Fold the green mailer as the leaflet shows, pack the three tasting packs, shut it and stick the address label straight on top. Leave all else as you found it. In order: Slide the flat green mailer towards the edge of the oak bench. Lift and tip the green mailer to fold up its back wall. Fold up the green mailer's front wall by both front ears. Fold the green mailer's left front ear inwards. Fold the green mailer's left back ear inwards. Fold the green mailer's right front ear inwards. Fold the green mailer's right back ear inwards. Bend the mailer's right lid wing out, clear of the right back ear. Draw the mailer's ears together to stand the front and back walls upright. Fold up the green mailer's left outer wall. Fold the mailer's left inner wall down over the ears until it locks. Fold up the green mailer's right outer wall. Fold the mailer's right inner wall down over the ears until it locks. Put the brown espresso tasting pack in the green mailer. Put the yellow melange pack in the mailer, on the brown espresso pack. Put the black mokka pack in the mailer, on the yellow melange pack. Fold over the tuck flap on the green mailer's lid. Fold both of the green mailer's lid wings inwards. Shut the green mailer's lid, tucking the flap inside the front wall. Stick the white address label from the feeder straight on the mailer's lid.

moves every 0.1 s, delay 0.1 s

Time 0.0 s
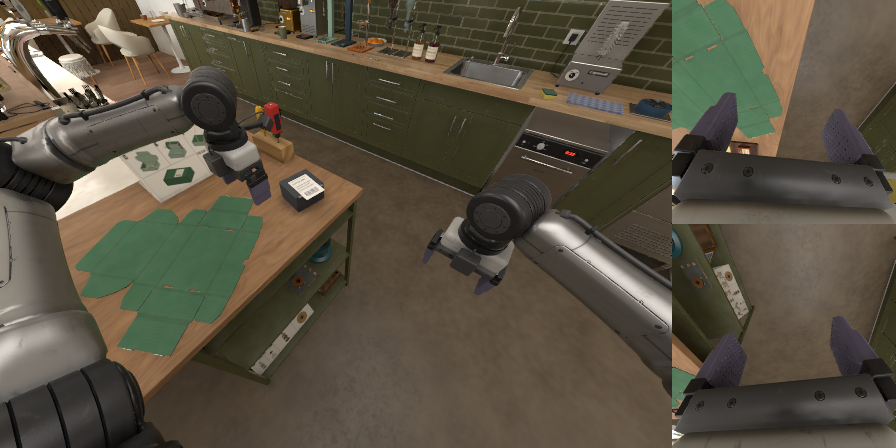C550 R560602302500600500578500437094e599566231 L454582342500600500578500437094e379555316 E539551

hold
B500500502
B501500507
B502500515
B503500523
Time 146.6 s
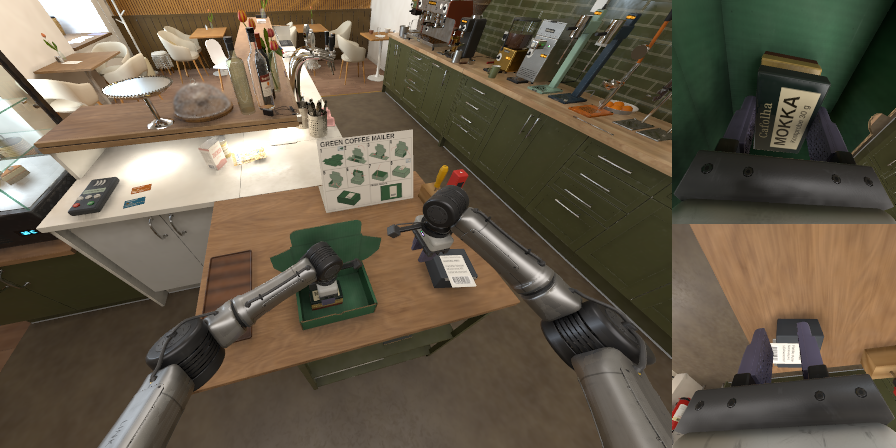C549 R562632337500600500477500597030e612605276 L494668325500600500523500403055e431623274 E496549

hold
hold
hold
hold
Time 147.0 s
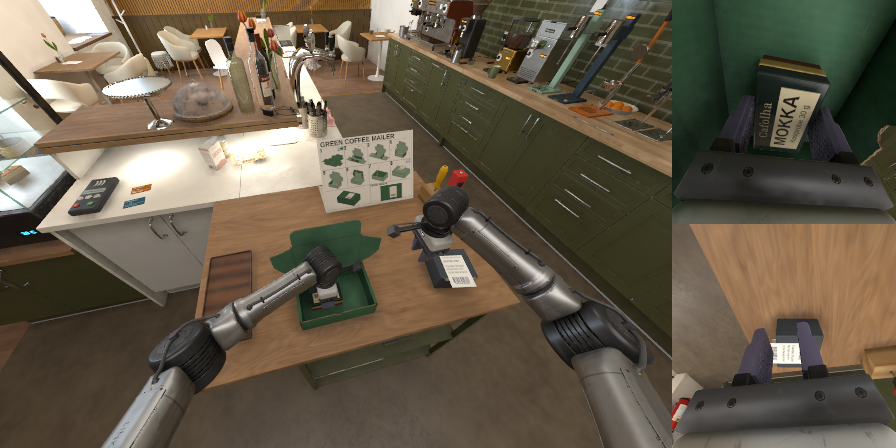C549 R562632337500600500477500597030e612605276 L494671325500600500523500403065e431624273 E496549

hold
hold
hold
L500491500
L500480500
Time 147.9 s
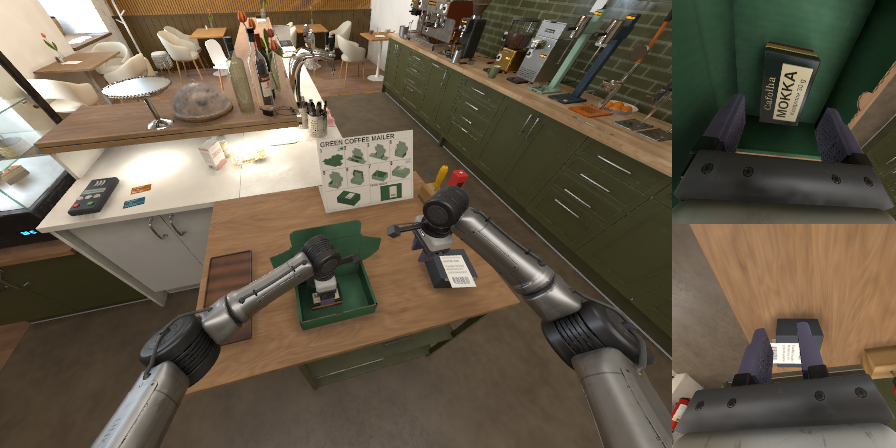C549 R562632337500600500477500597030e612605276 L493660325500600500523500403078e428619276 E496549

R495494500e500492504 L455480486
R490485502e499483508 L450487485e449487487
R483473504500500501500e496472513 L450490485e448484484
R476464505e492462517 L449490485500500499500e452488479
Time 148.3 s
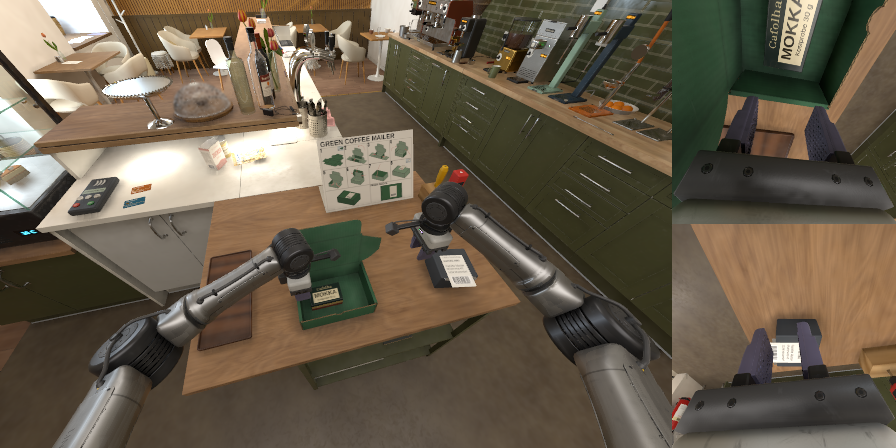C549 R560628338500600500477500597030e612601278 L475647319500600500523500403049e410614272 E496549

R472461505500500501500e488456519 L450489487500500497500
R468461506e482458519 L453487490501500494500
R463467506499501501500e475468518 L465486500502500489500
R457474505e470472517 L479485509503500484500
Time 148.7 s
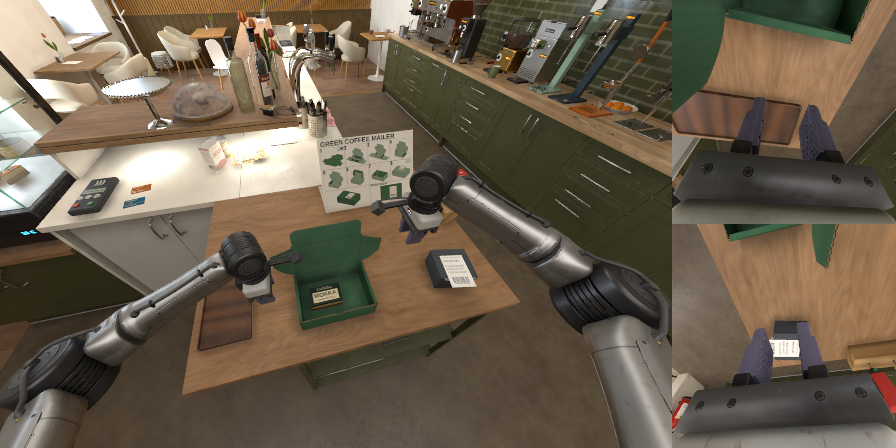C549 R548612340498600500477500597030e607584286 L454642314505600501523500403039e390610262 E496549

R454484505e464480517 L491485515504500482500
R452491505e461489515 L497487517504500482500e494507490
R450496504 L499487517504500482500e498510492
R450498504 L499487517505500481500
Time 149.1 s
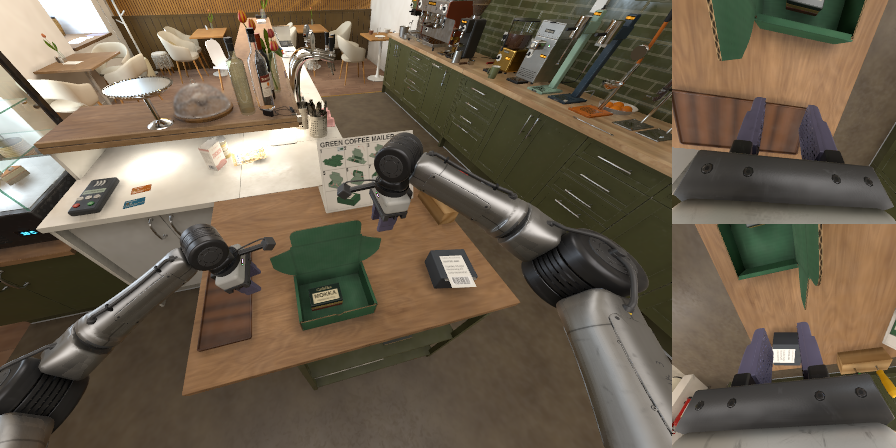C549 R528604342498600499477500597030e591575293 L448636319530595507523500403039e383610255 E496549

R452499504 L499486517505499481500
R456500503 L498487517504499482500
R467500502 L499487516504500483500
R480500502 L499487515504500484500
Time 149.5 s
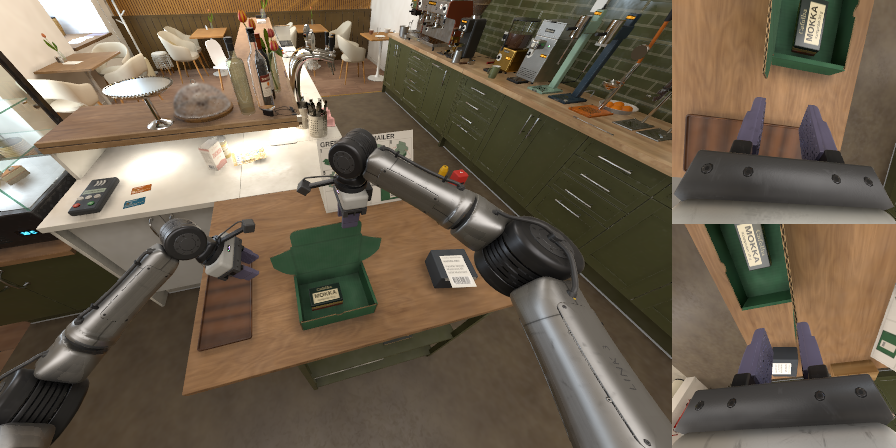C549 R507604344498600499477501597030e572574297 L448630327555582513523499403039e383613253 E496549

R492499501 L500490511503500488500
L500495507502500492500
R500500500 L500498503
L500499501
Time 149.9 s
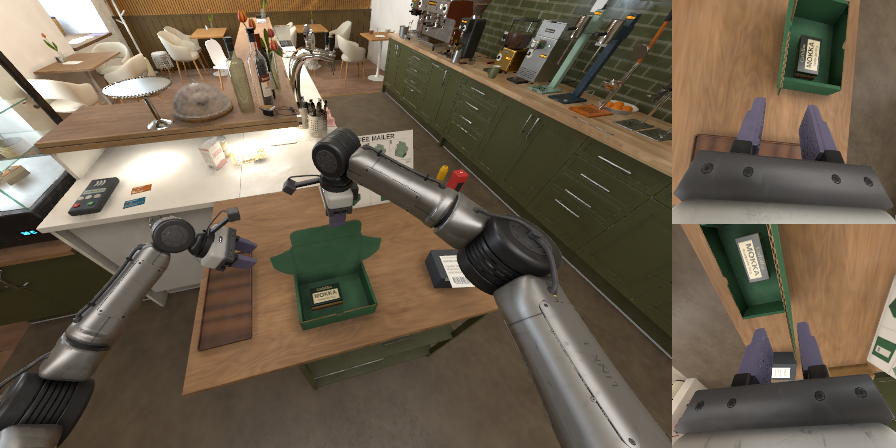C549 R501604345498600499477500597030e567574298 L447625332569570516523499403039e384615252 E496549

hold
hold
R500507500
R500515500
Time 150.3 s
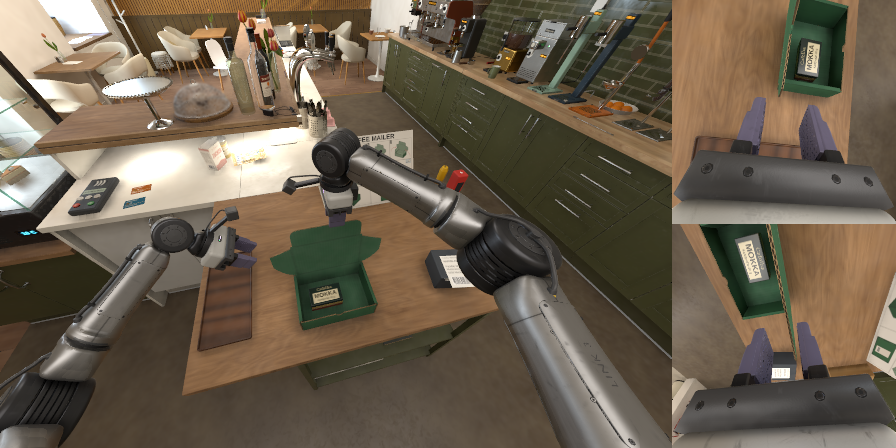C549 R501604345498600499477500597030e567574298 L447625332570570516523499403039e384615252 E496549

R500521500
R499523500
R499523500
R499521500500500500470
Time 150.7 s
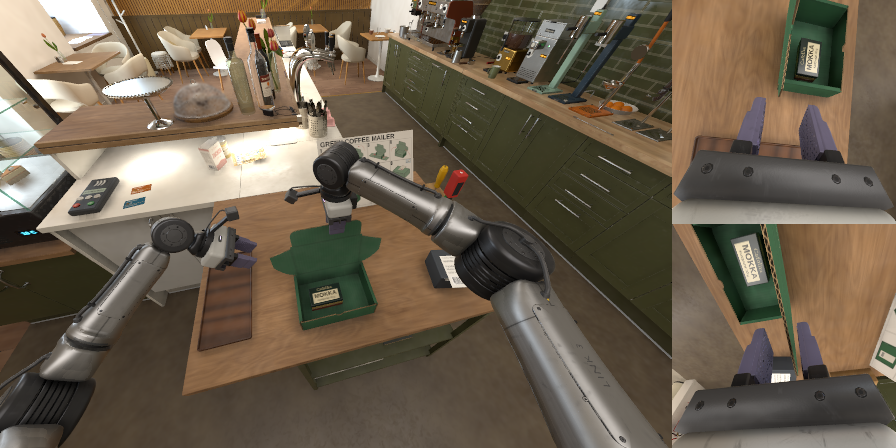C549 R501612345498600499477500597030e567578298 L447625332570570516523499403039e384615252 E496549

R500516499
R500509500
R500504500
hold
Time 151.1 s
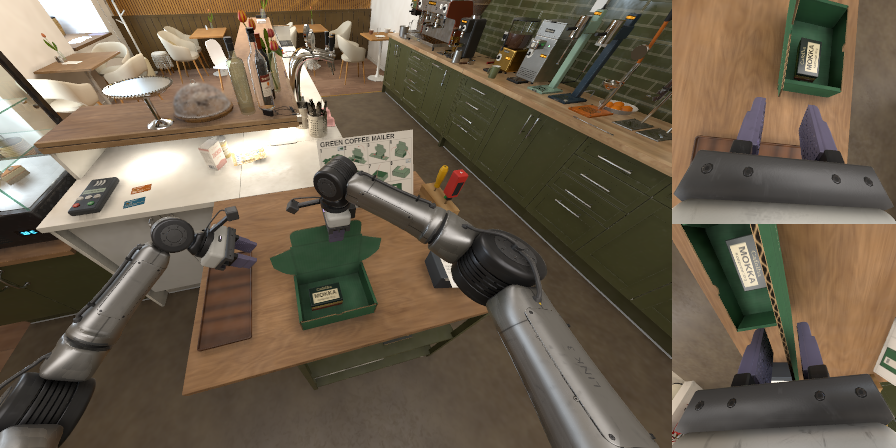C549 R501619345498600499477500597030e568582297 L447625332570570516523499403039e384615252 E496549

R500500500
hold
hold
hold
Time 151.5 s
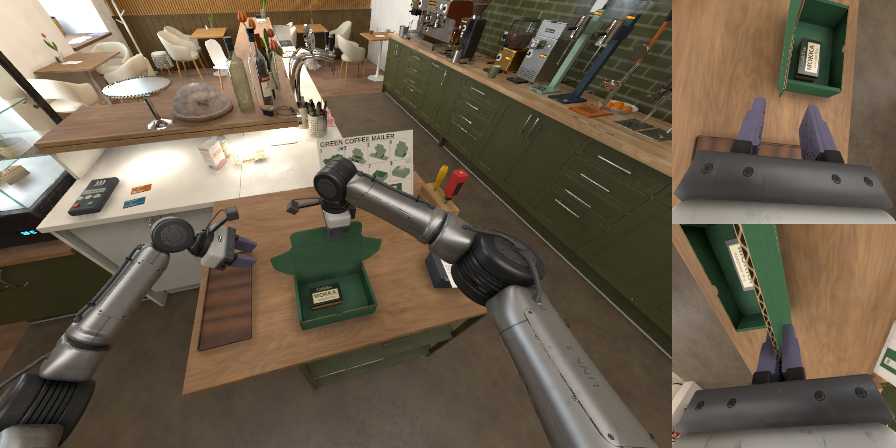C549 R501619345498600499477500597003e568582297 L447625332570570516523499403039e384615252 E496549

hold
hold
R500500499503500501500e506497500
R500501498507500502500
R501502496512500503500
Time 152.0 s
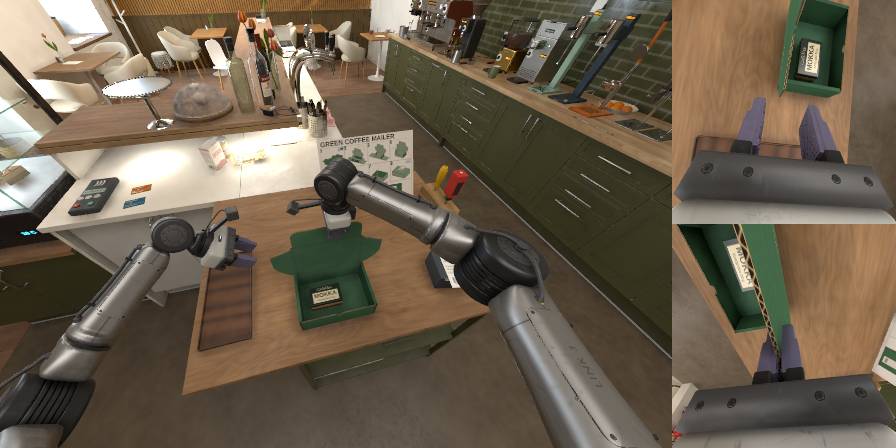C549 R501619344497600503478497597002e569582297 L447625332570570516523500403039e384615252 E496549

R502502494516500504500
R502503493518499505500
R502503493518499505500
R501504494518500505500
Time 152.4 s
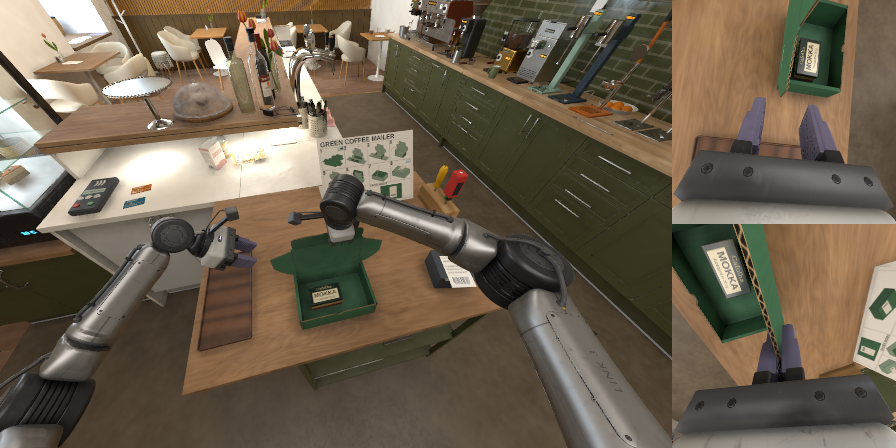C549 R502620342491596526478473594002e578584296 L447625332570570516523499403039e384615252 E496549

R501504494519500505500
R501504494519500505500
R501504494519500505500
R501504495518500505500
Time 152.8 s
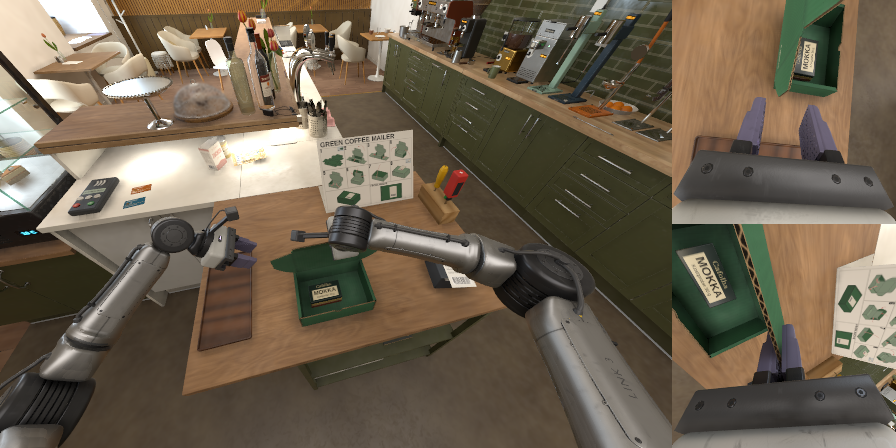C549 R502621339485585551481447582002e587587294 L447625332570570516523499403039e384615252 E496549

R502504496519500505500
R501504495519500505500
R501504495519500505500
R501504496519500505500
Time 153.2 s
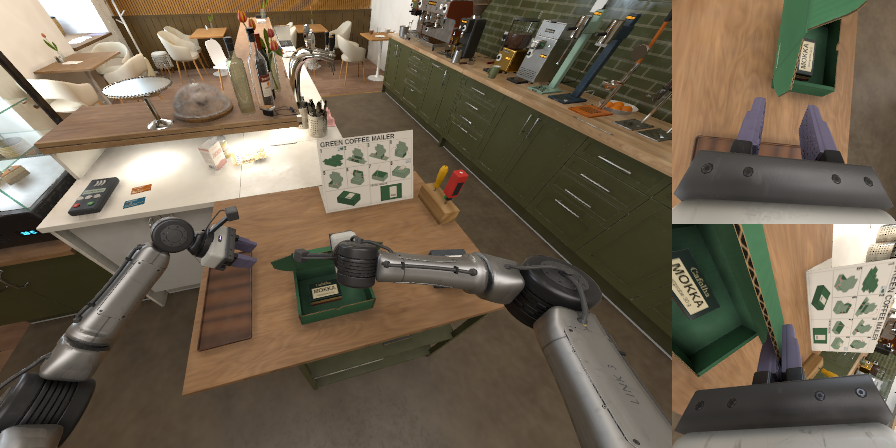C549 R503622336480566572485425565002e592592291 L447625332570570516523499403039e384615252 E496549

R501504496519500505500e507515493
R501504497519500505500
R501504498519500505500
R500504497519500504500
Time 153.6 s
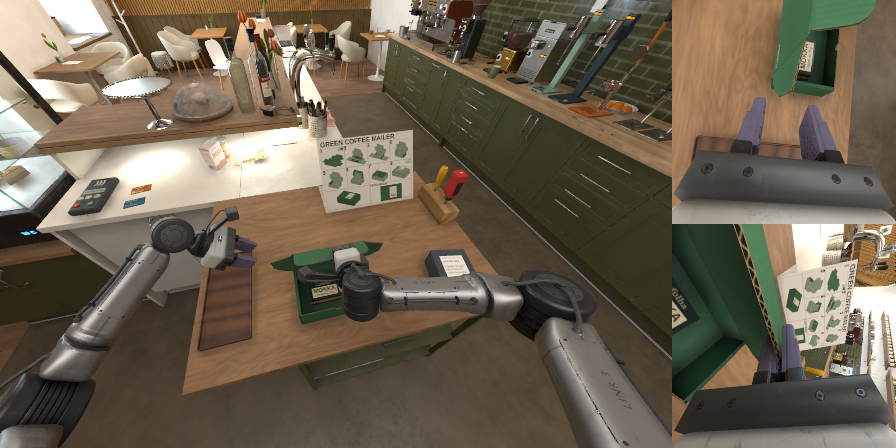C549 R503624335477545586490411544002e595599288 L447625332570570516523499403039e384615252 E496549

R500504497519500504500
R501504499519500505500
R501504500519500505500
R500504500519500505500e498516494
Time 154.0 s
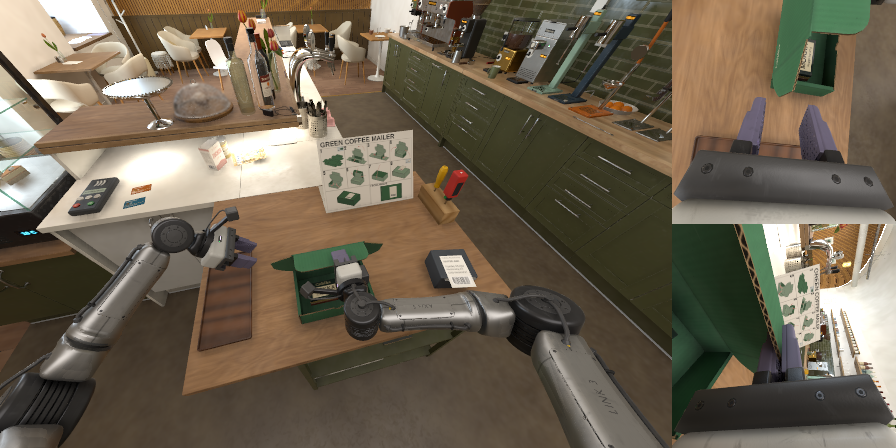C549 R503625334475515596497401515002e596608284 L447625332570570516523499403039e384615252 E496549

R500504500519500504500e496514495
R500504500519500504500e495515494
R500504500519500505500e494515494
R500504501518500505500e492513496
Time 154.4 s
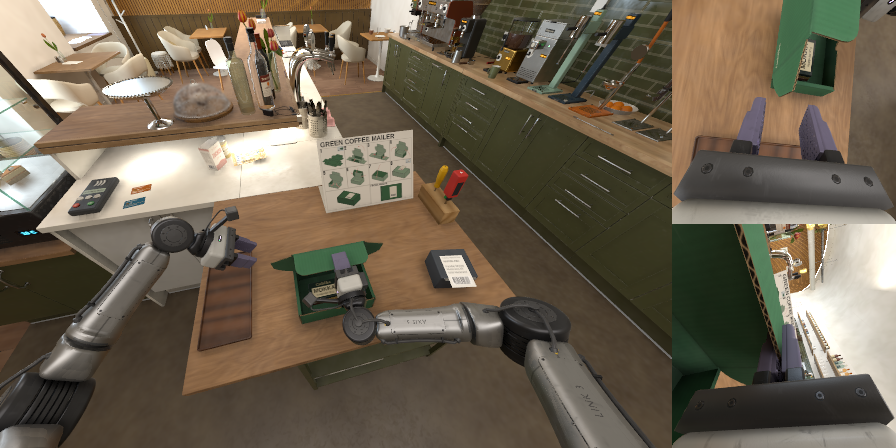C549 R503627334474486596503401487002e595614281 L447625332570570516523500403039e384615252 E496549

R500503501517500504500
R500503500513500503500
R500502500508500502500
R500500501501500500500
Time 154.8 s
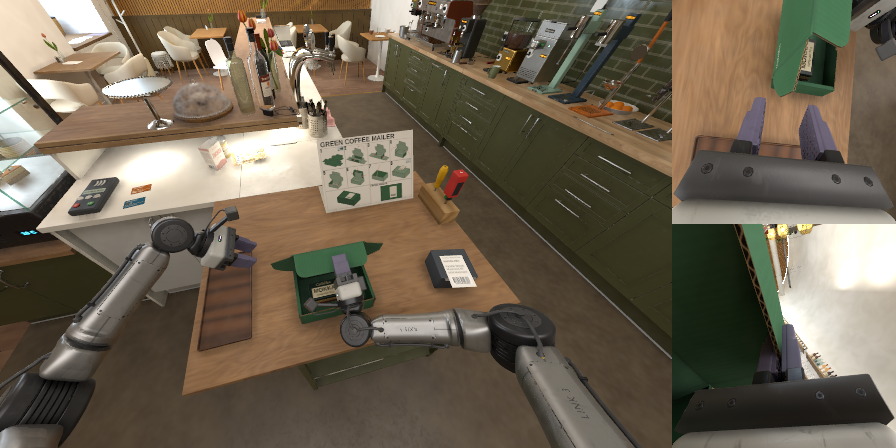C549 R503628334475465590508406466002e592619280 L447625332570570516523499403039e384615252 E496549

R500498501494500499500
R500496502488500497500
R500496502485500496500
R500495502483500496500e506486506
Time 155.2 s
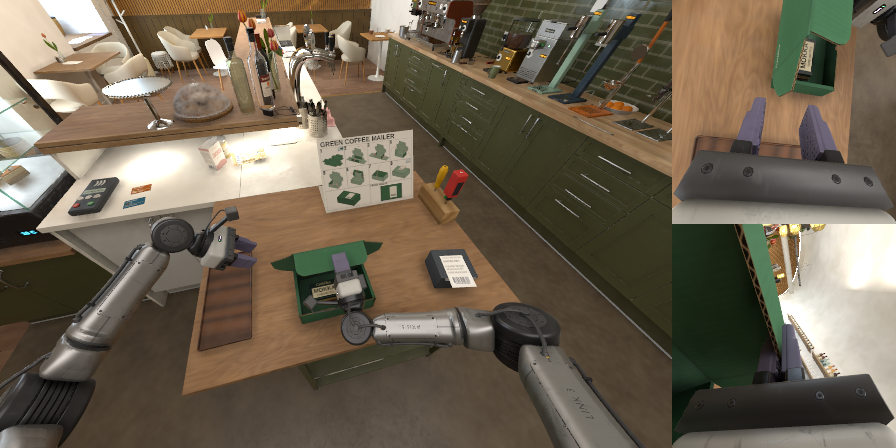C549 R503628335475476594505403477002e593618280 L447625332570570516523499403039e384615252 E496549

R500495502482500496500e505484507
R500495502482500496500e504483507
R499496502482500496500
R499495503482500496500
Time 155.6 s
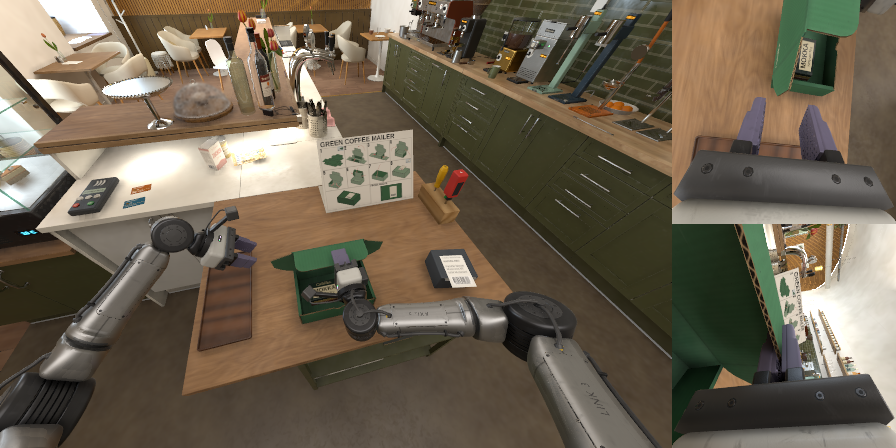C549 R503626335474501597500400501002e595611283 L447625332570570516523499403039e384615252 E496549

R499495504481500496500
R499495505481500496500
R498496505482500496500
R499496504483500496500
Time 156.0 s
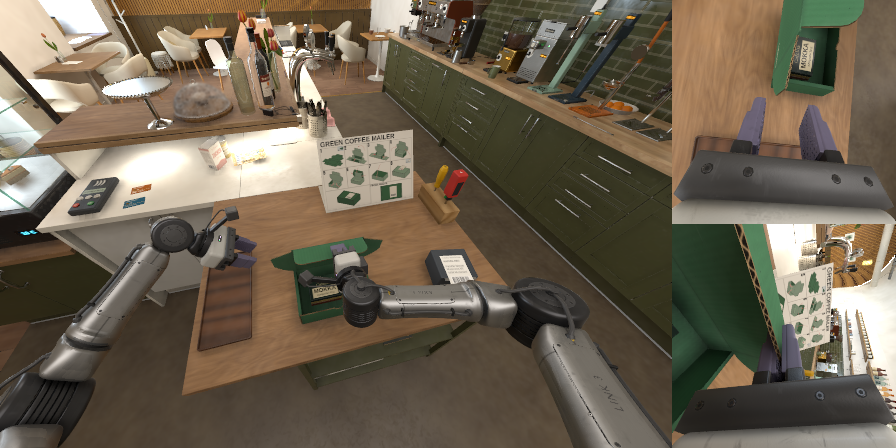C549 R503623337476533591493406532002e595604286 L447625332570570516523499403039e384615252 E496549

R499496503484500496528e496480508
R499497502487500497500
R499498501492500498500
R500499500
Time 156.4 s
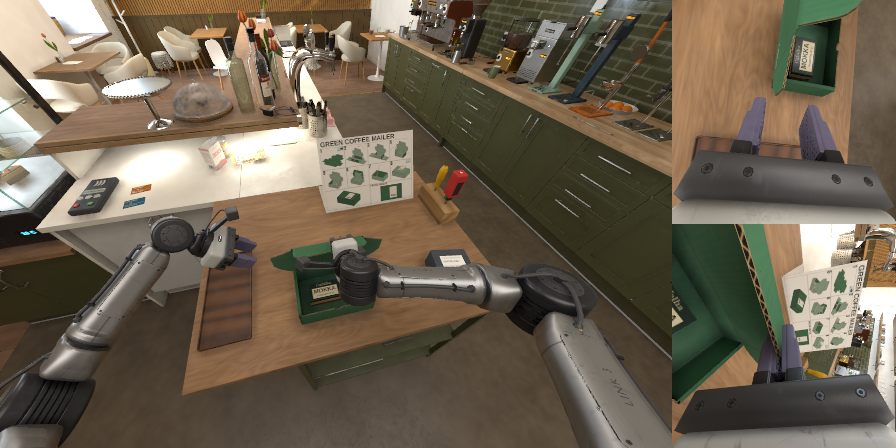C549 R502622339478552583488414550002e593596289 L447625332570570516523500403039e384615252 E496549

R500500500499500500500
hold
hold
hold
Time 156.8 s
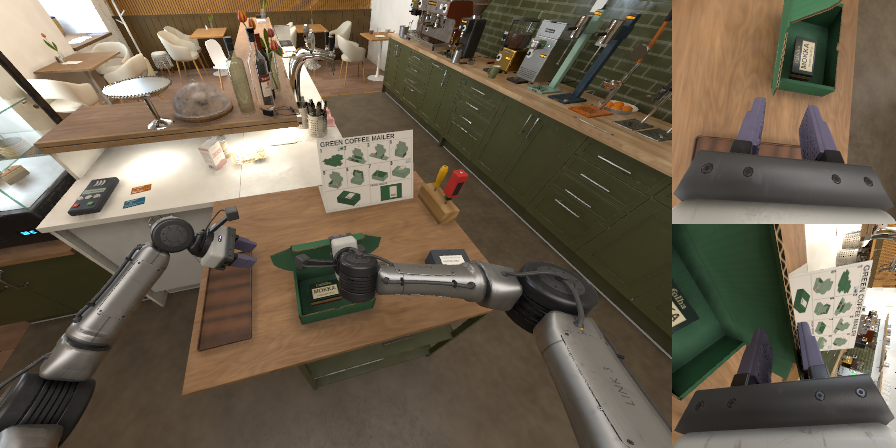C549 R502622339478555581488416553030e593595290 L447625332570570516523499403039e384615252 E496549

hold
R502496494
R505490486500500500510
R509483476499499500500
R514479471497498501500
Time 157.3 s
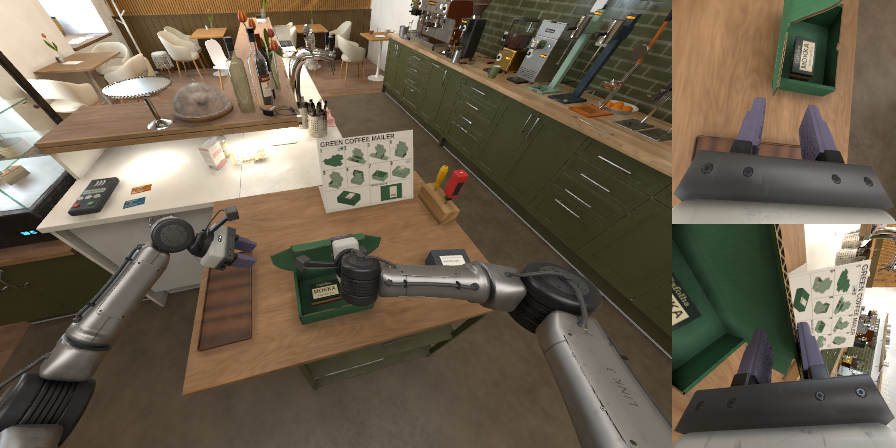C549 R503620336478555581488416553030e595595289 L447625332570570516523499403039e384615252 E496549

R520485484493496504500
R523493501489493506500
R525498510486492507500
R526499512485492507500
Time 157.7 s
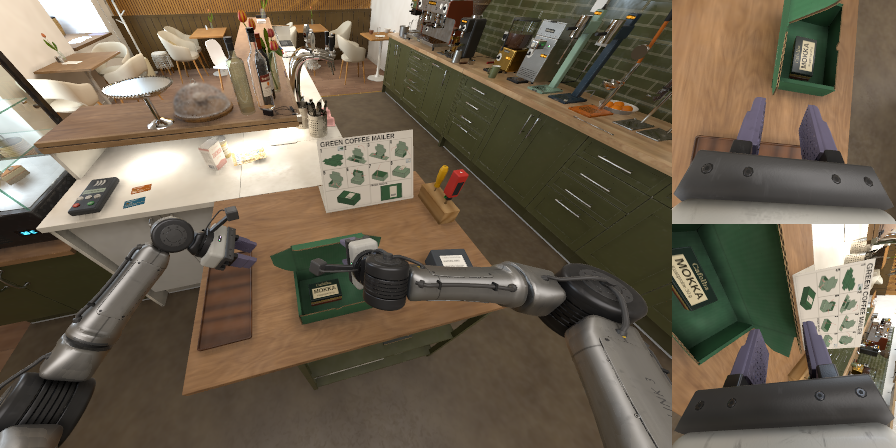C549 R510614328472560575488420559040e606591285 L447625332570570516523499403039e384615252 E496549

R525499512486491507500
R525499512486491507500
R525499512486492507500
R525499512486492507500
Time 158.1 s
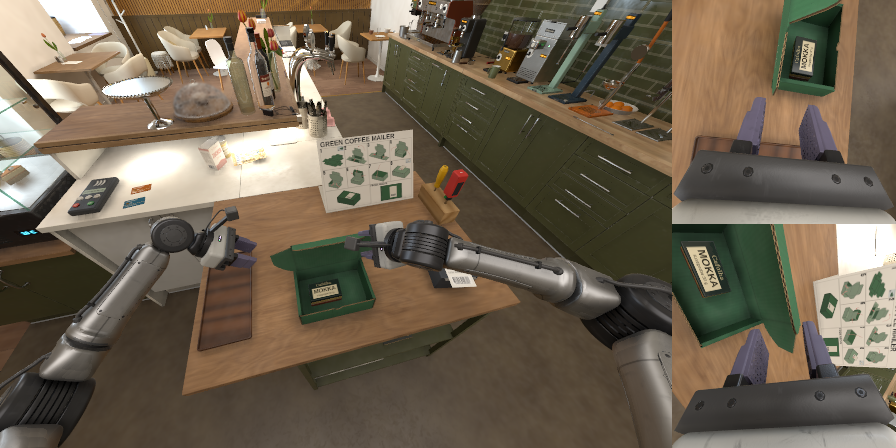C549 R522613334455571554487435575040e618586278 L447625332570570516523499403039e384615252 E496549

R526499512486492507500
R526499512486492507500
R524501512485492507500
R521503512485493507500
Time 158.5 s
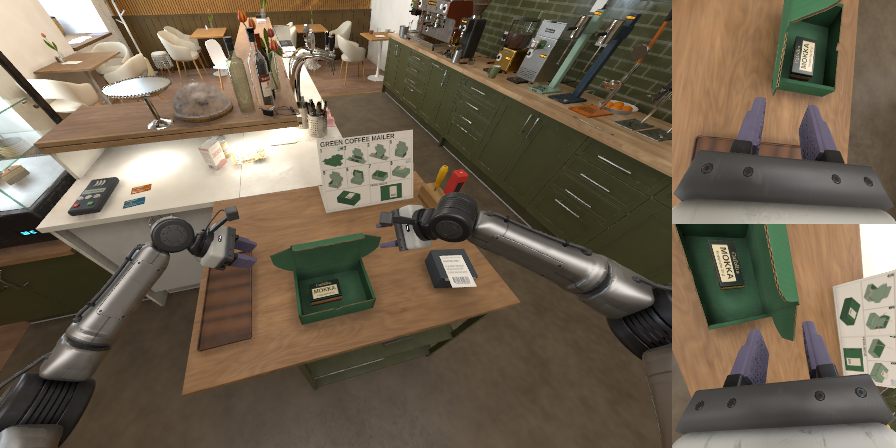C549 R533613340442575532484450585040e624585274 L447625332570570516523499403039e384615252 E496549

R517506514484494506500e492503506
R514510515483495504500
R509514516483497503500
R506518517483499502500
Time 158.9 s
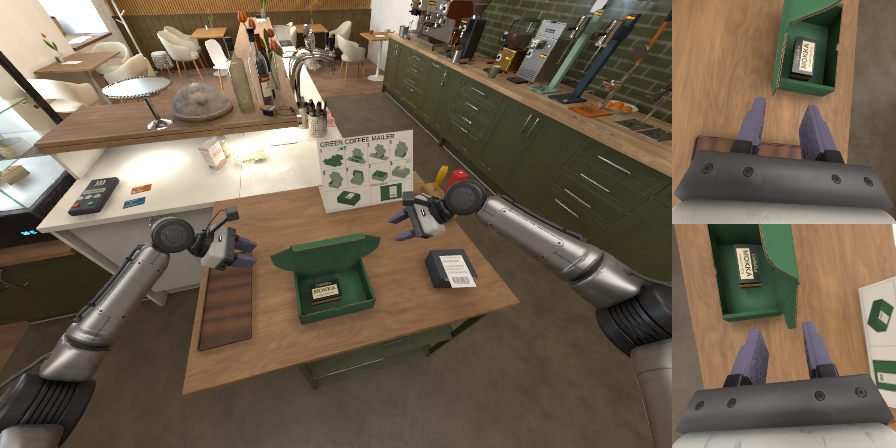C549 R542616346433574508479471593040e621587276 L447625332570570516523500403039e384615252 E496549

R505519517483499502500
R505517516485499502500
R503512512489499501500
R502507507493500500500
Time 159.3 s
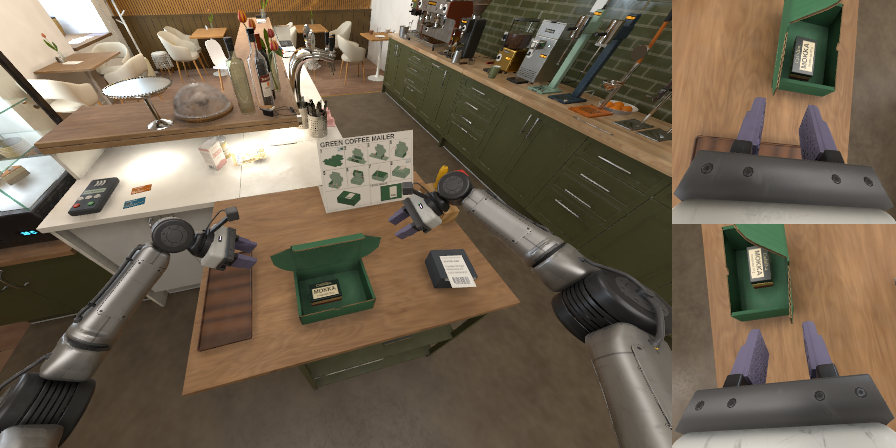C549 R544623353430571488478494597040e609590283 L447625332570570516523499403039e384615252 E496549

R501503503
hold
hold
R495505500502500500500 L504504502502500500500
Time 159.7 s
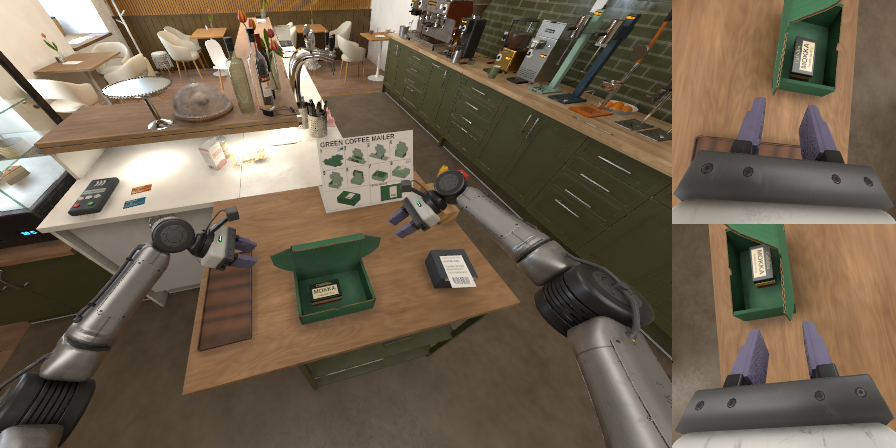C549 R545625355430570484477500597040e605591286 L447625332570570516523499403039e384615252 E496549

R490510500503500501500 L510510505503500500500
R483518498504500501500 L517518507504500501500
R477523498506500501500e496511499 L522523510505500501500
R477522497 L522523509504500501500
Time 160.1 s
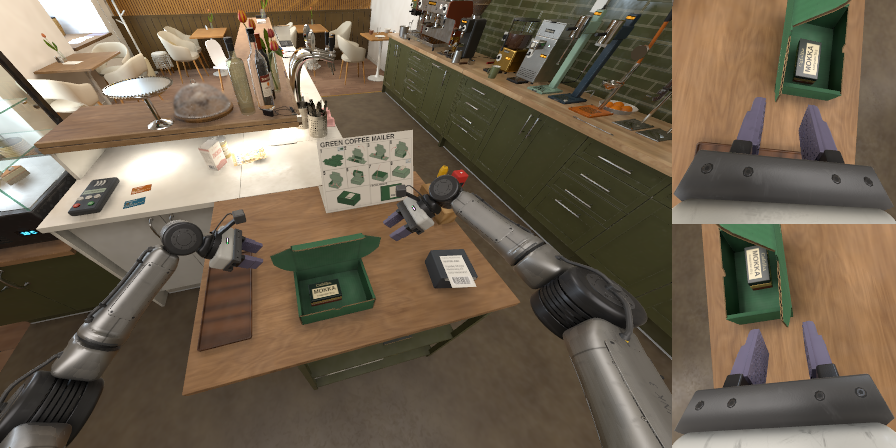C549 R541630355429570486477496597040e604594285 L451629334569569519523504403039e387618253 E496549

R480519497 L520519507
R482517498 L517516506501500500500
R484515498501501500460 L515515505500500500461
R489511498 L511512503500500500500
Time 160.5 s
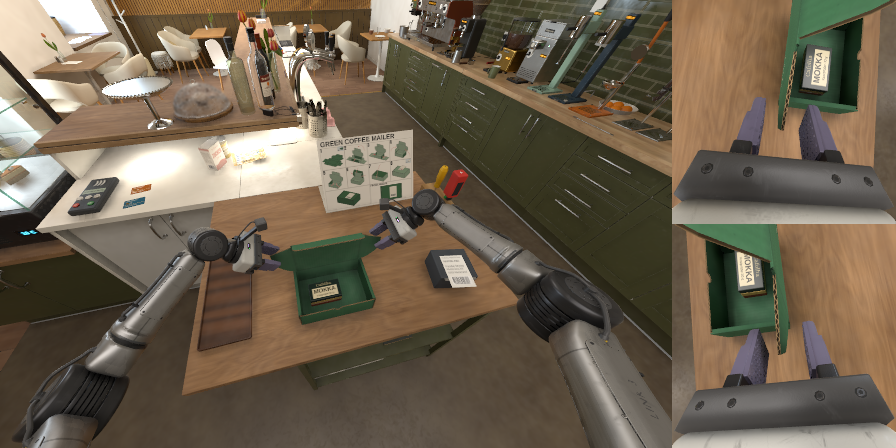C549 R531638354429570489477493597040e600598286 L460638337569569521523507403039e393622256 E496549

R494507499500500500500 L507507501
R497503500 L503503501
hold
hold
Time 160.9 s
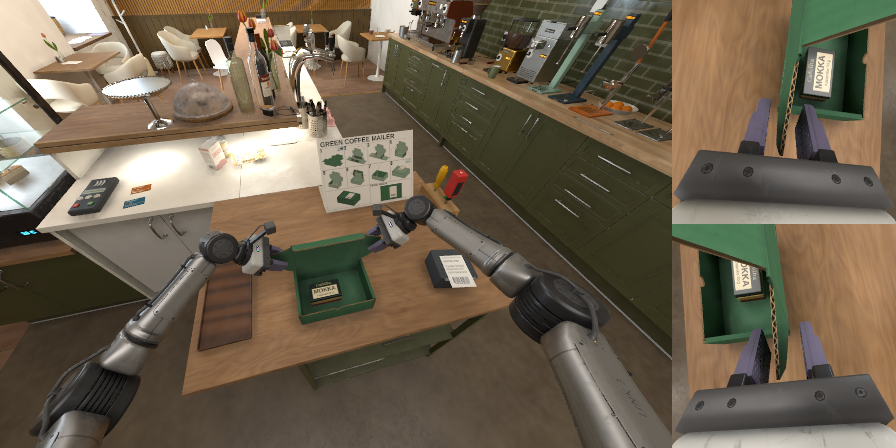C549 R528642353429570489478492597031e598600286 L464642338569569521523507403026e396624257 E496549

hold
hold
hold
hold
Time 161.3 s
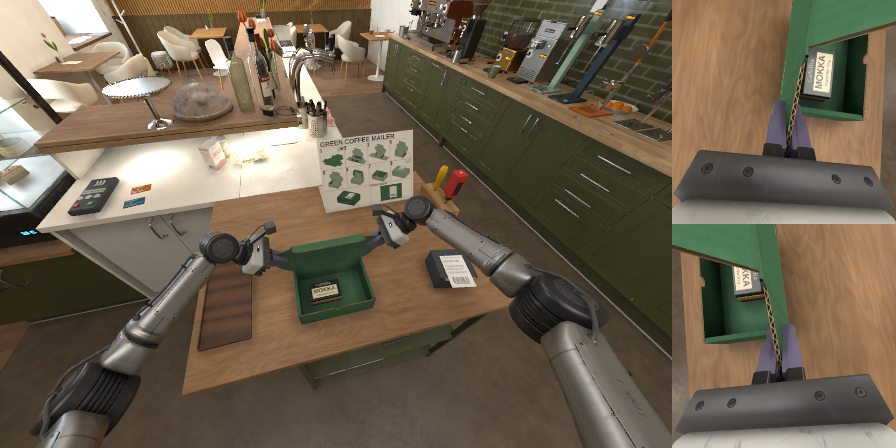C549 R528642353429570489478492597003e598600286 L464642338569569521523508403002e396624257 E496549

hold
R500500499500503501500 L500500499500497500500
R500500498500507501500 L500500498500493499500
R500500496500512501500 L501500496501488499500
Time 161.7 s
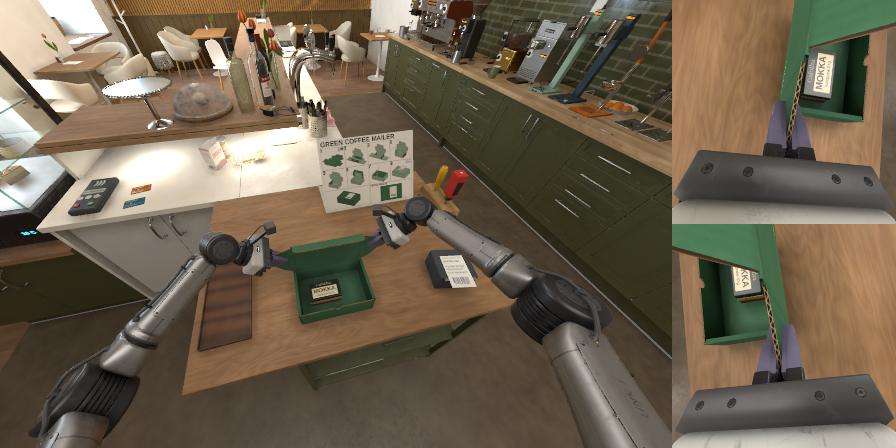C549 R528642353429569492481492598002e599600286 L464642338568569524526508404002e395624256 E496549

R501500495501516502500e523499489 L502500495501484499500
R501501494500518502500 L503501495501482499500
R500500494500519502500 L503501496501481498500
R499500495500519502500 L503500496501481498500
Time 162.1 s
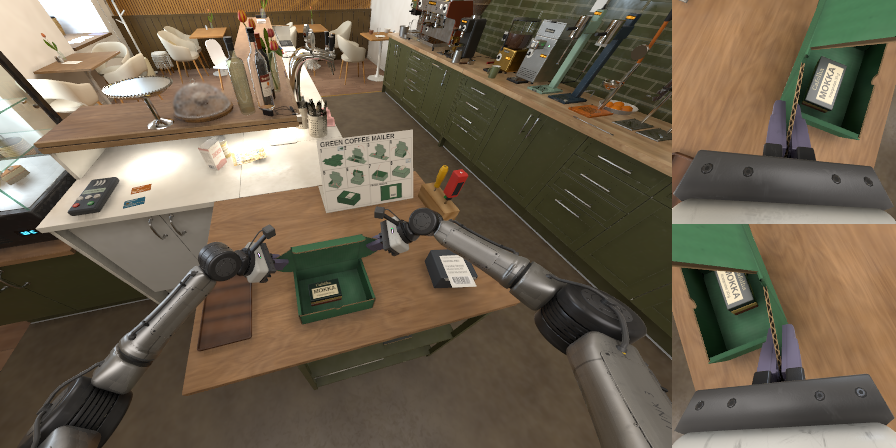C549 R528642351427568507502492600002e608600281 L464642336563568538545508411002e393627251 E496549

R499500495500518502500 L503500496501481498500
R499501495500518502500 L504501496501481498500
R499501495500519502500 L504501496501481498500
R499501495500519502500 L504501497500481498500
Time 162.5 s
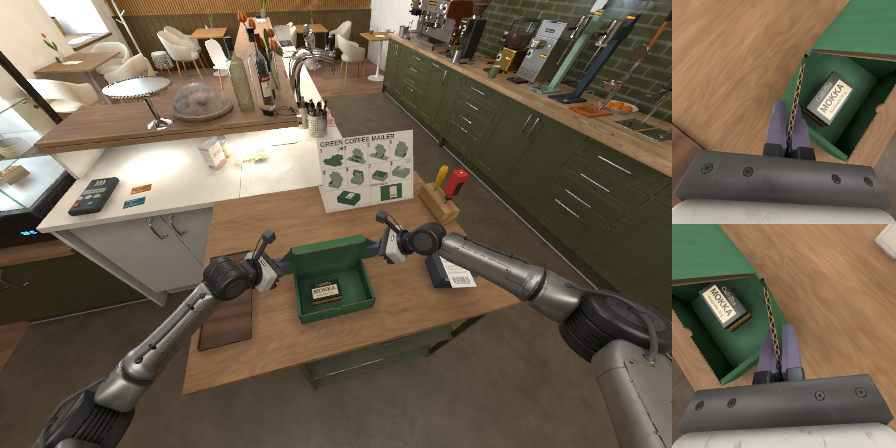C549 R528642349431566531534492594002e615598277 L466642334549565558571508431002e393632246 E496549

R498501495500519502500 L504501498501481498500
R498501495500518502500 L504501498501481498500
R497501495500518502500 L504501497501481498500
R497501496500518502500 L505501498501481498500
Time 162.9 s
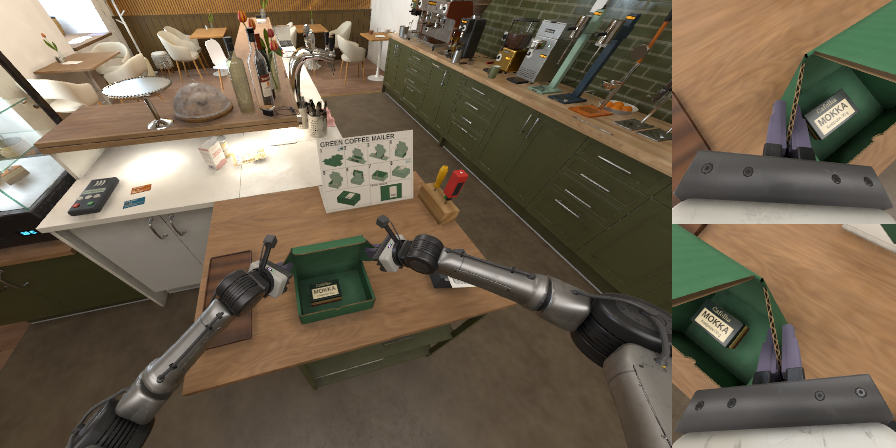C549 R527642346441563550560493580002e618597275 L467642333532563571589507454002e400639243 E496549

R496501497500519502500 L505501498501482498500
R496501497500519502500 L505500499501482498500
R496501497500519502500 L505501499501482498500
R497501498500518502500e488517500 L505501499501482498500
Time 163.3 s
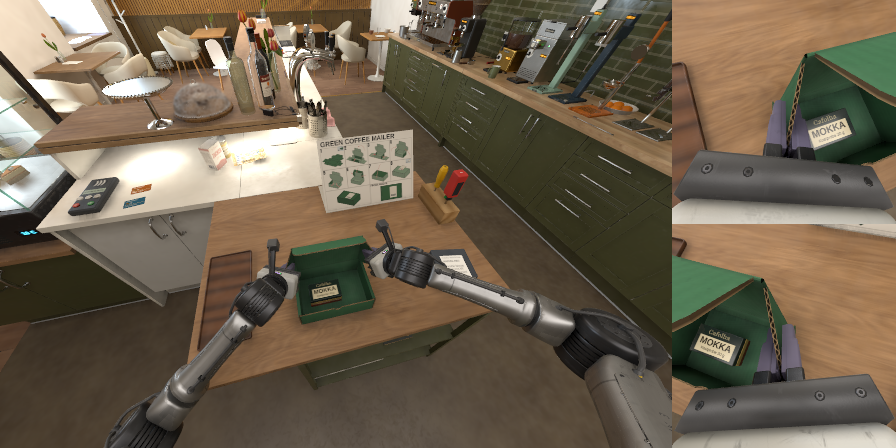C549 R525642345456561565580495559002e616607273 L469642332512561578598505481002e411646242 E496549

R496501498500518502500 L505501499501481498500
R496501498500519502500 L505500500501481498500
R496501498500519503500 L505501500501482498500
R496502497502517503500 L505502499504483498500e522505501
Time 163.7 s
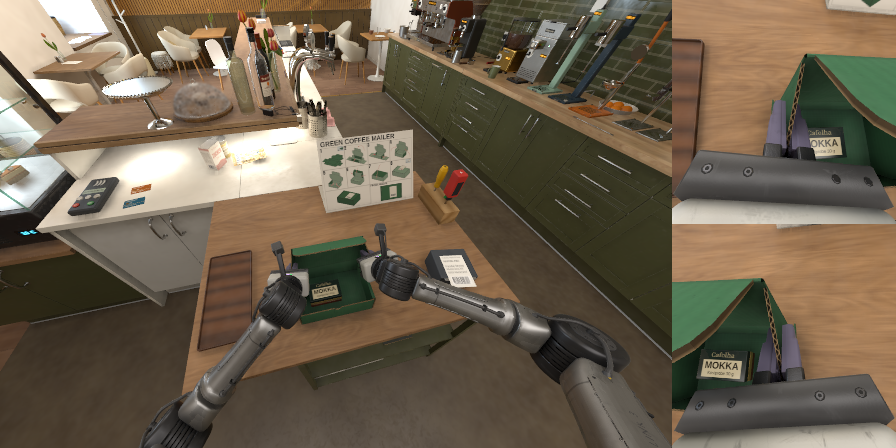C549 R523642343474560575594498534002e610615273 L472642332491560580599502510002e423651242 E496549

R497503495506514504500 L505503497507485499500
R499505492511508504500 L504505493511492501500
R502508490515503504500e504517484 L503508490516498503500
R502510488518500504500e507517480 L503510488518500504500
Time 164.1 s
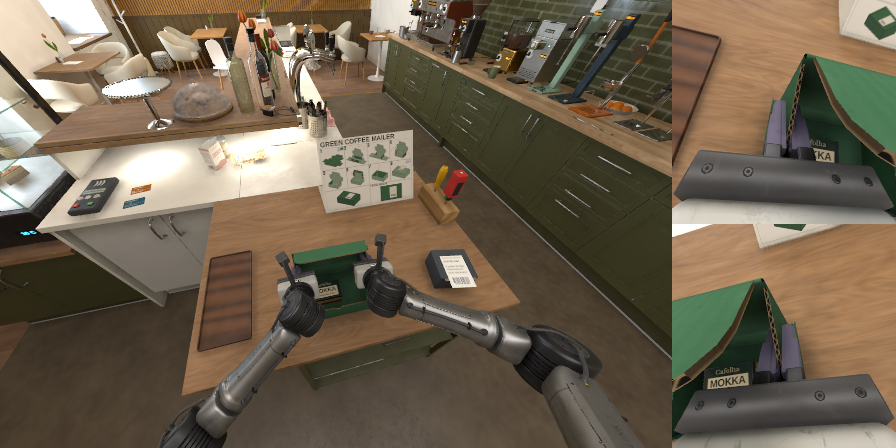C549 R523644341484549586598501517002e605623270 L474644330477549584596499527002e431654240 E496549

R503510489518500504500e505520478 L503510489518500504500
R502511491517500504500e502520479 L502510490517500504500
R502511492516500504500e500519481 L501510491516500504500
R501508493512500503500 L501508493512500502500
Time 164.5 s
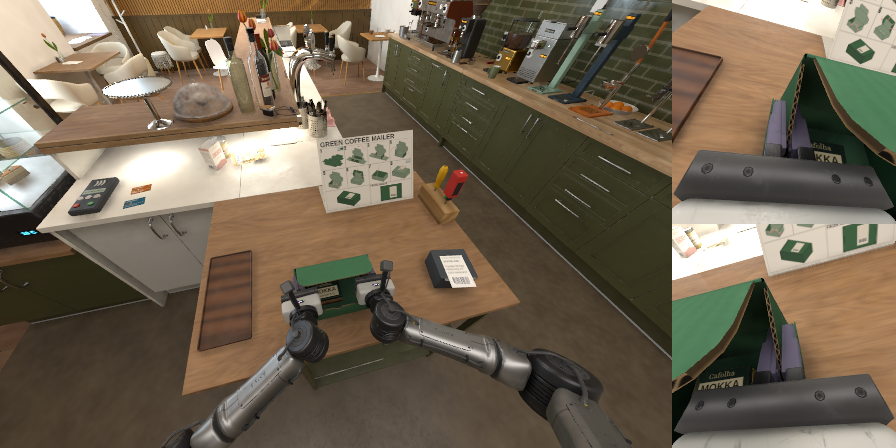C549 R524648337482522596598503518002e607632261 L475648326475522594596498527002e427657231 E496549

R501505496507500502500 L501505496507500501500
R501503499 L501502499503500500500
L501501500
R500501500
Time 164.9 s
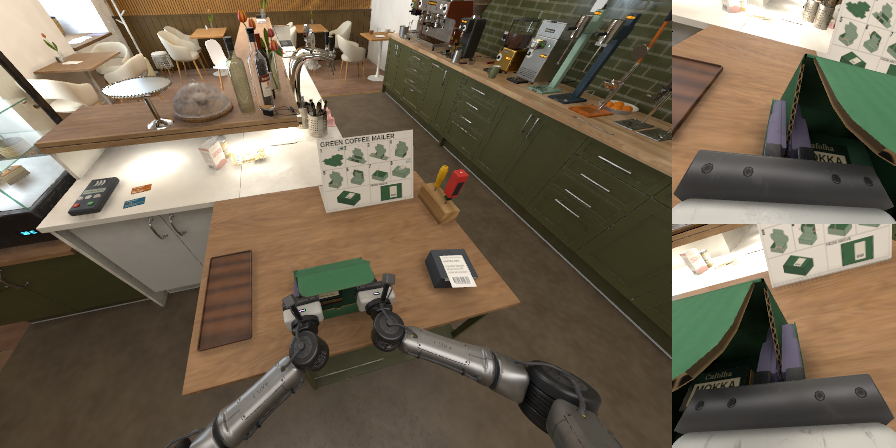C549 R524650335481512597598503518002e607636257 L475650324474512596596497526002e426658227 E496549

hold
L500501500500500500524
hold
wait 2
L501500500
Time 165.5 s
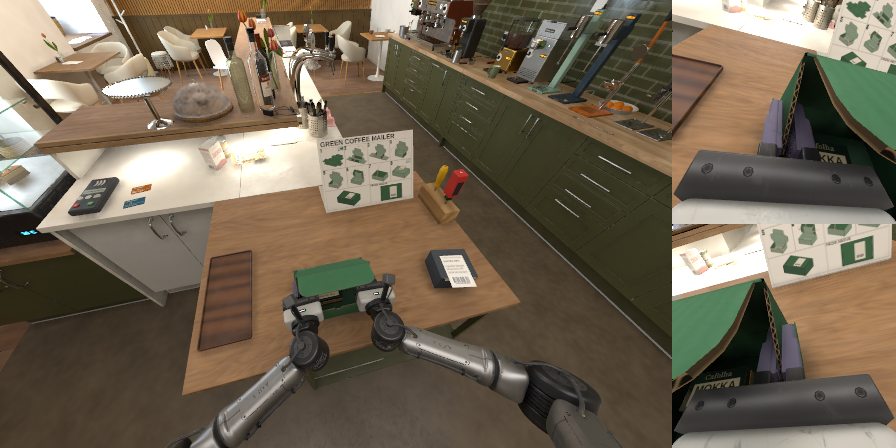C549 R524650335481512597598503518002e607636257 L475650324474512596596497526008e426659227 E496549

hold
R500501500500500500500 L500499498
L501498492
L504498483
